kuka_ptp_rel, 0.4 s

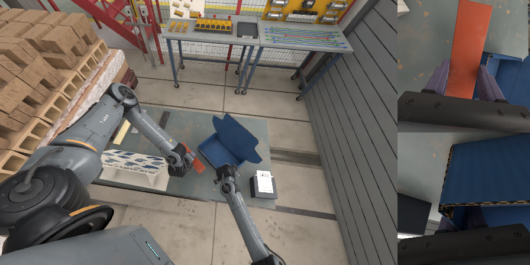R joints 28 4 -71 67 10 -73 65, 498 5 33, 47 -19 -86, 15 98 -13, 18. L joints 69 45 -126 117 -38 -68 51, 368 249 100, 52 18 -83, 85 -13 50, 49. Torso joints 628. Base. Head 41 62. Camera 208 42 892, 35 31 -88, 66 -75 0

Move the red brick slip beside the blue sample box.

R: PTP_REL {A1 -0.19, A2 -0.78, A3 -0.27, A4 -2.32, A5 0.18, A6 1.66, A7 0.27}
R: GRIP(16.6)
L: PTP_REL {A1 0.05, A2 0.10, A3 -0.08, A4 0.12, A5 0.02, A6 -0.04, A7 -0.02}
L: GRIP(39.6)
